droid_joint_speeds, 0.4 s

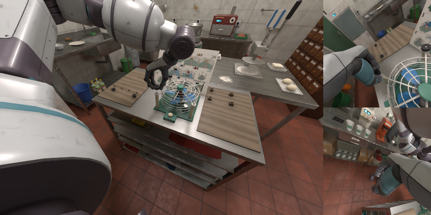R joints 167 53 -136 89 -46 115 32, 620 -440 284, 0 0 -100, -100 9 0, 36, tips 21 30 153, 30 86 155, 6 86 155. L joints -11 119 41 125 92 -109 160, 549 420 173, 0 1 -100, 31 -95 -1, 21, tips 21 -39 153, 29 -80 154, 6 -80 154. Torso joints 363. Base. Head 45 45. Camera 215 56 496, 50 50 -70, 71 -71 0

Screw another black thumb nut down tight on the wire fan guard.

[-0.01, 0.00, 0.00, -0.01, 0.00, 0.00, -0.01, 0.70, 0.000, 0.000, 0.000, 0.000, 0.000, 0.000, 0.000, 0.000, 0.000, 0.08, 0.11, -0.17, -0.03, 0.08, 0.13, 0.08, 0.95, 0.000, 0.000, 0.000, 0.000, 0.000, 0.000, 0.000, 0.000, 0.000, 0.002, 0.000, 0.000, 0.000, 0.00, 0.00]
